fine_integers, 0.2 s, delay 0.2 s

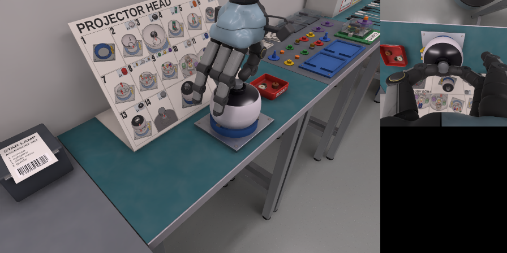R 553 -378 126, 0 -1 -100, 14 99 -1, 20, tips 0 -23 156, 30 94 176, 0 20 158, -30 95 176. Camera 313 72 439, 49 -57 -66, -78 -62 -4
55303,-37763,12645,2177,31331,-135,2041,0,-2339,15640,3034,9444,17623,0,2032,15833,-3034,9473,17599

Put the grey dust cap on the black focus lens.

55245,-37764,12736,2176,31332,-132,451,0,-735,15024,3034,9435,17630,0,-521,14584,-3034,9467,17599
